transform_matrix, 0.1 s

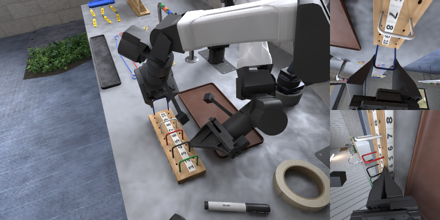R 362 49 878, 87 1 -49, -49 -9 -87, 0. L 391 -98 918, -2 -53 -85, 100 -5 1, 49. Camera 523 352 1340, -22 -68 -70, -92 39 -9
right matrix: 0.052 -0.491 0.870 0.362 -0.996 -0.090 0.009 0.049 0.074 -0.866 -0.494 0.878; gripper: 0.000
left matrix: 0.052 0.999 -0.017 0.391 0.849 -0.053 -0.526 -0.098 -0.526 0.013 -0.850 0.918; gripper: 0.049

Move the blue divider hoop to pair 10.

right matrix: 0.052 -0.491 0.869 0.362 -0.996 -0.091 0.009 0.049 0.075 -0.866 -0.494 0.878
left matrix: 0.048 0.999 -0.016 0.391 0.852 -0.049 -0.521 -0.096 -0.521 0.012 -0.853 0.911; gripper: 0.039
